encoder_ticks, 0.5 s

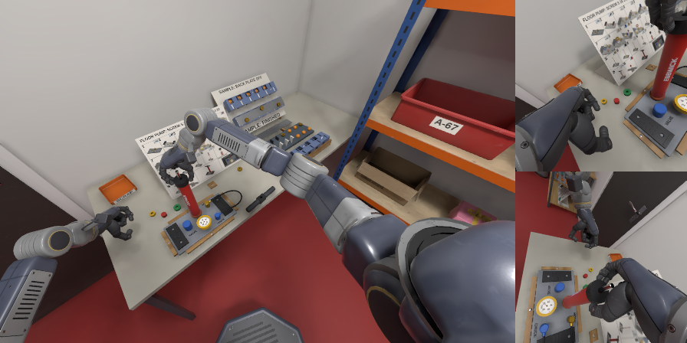R joints 0 71 -57 49 76 -71 -39, 584 93 1006, 0 -1 -100, 20 98 -1, 46, tips 15 16 124, 24 77 125, 6 77 126, -10 42 56, -22 41 51. L joints 76 46 -83 89 57 -54 14, 525 286 893, 1 -34 -94, -100 -3 0, 19, tips 17 -23 106, 17 -71 108, 6 -43 74, -10 -40 66, -21 -39 60. Torso joints 639. Base. Camera 110 -23 1499, 64 -21 -74, -31 -95 0
2043,2855,1398,2611,2912,1241,1601,46,15,16,124,24,77,125,6,77,126,-10,42,56,-22,41,51,2910,2574,1102,3056,2698,1433,2204,19,17,-23,106,17,-71,108,6,-43,74,-10,-40,66,-21,-39,60,639,0,0,2048

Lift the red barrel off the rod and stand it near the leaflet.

2037,2801,1337,2826,2458,1213,2440,49,15,14,124,23,79,126,6,79,125,-10,41,62,-21,40,56,2909,2575,1103,3054,2700,1433,2204,20,16,-22,107,17,-72,108,6,-43,74,-10,-40,65,-21,-39,60,638,0,0,2048
